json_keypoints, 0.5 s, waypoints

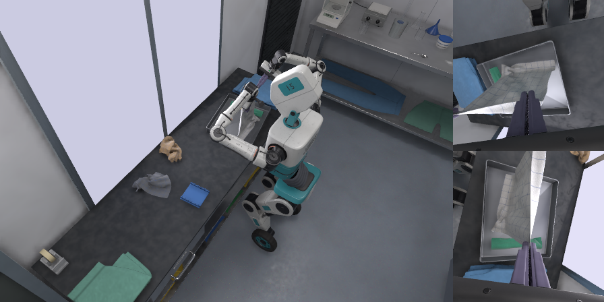R 429 -249 305, 34 19 -92, 92 14 37, 2. L 372 -30 291, 19 -31 -93, -3 95 -32, 3. Base. Camera -290 1231 1639, 33 -53 -78, -81 -58 6
{"right": {"points": [388.2, -271.7, 415.2, 419.0, -250.1, 300.7, 439.1, -247.0, 308.8]}, "left": {"points": [349.7, 7.8, 402.8, 372.1, -18.9, 287.5, 372.8, -40.2, 294.7]}, "base": [0.0, 0.0, 0.000]}

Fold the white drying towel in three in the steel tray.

{"right": {"points": [434.0, -258.7, 371.6, 466.4, -240.5, 257.0, 484.7, -237.4, 264.4]}, "left": {"points": [393.9, 8.8, 358.0, 419.3, -11.6, 242.1, 419.5, -30.9, 247.3]}}
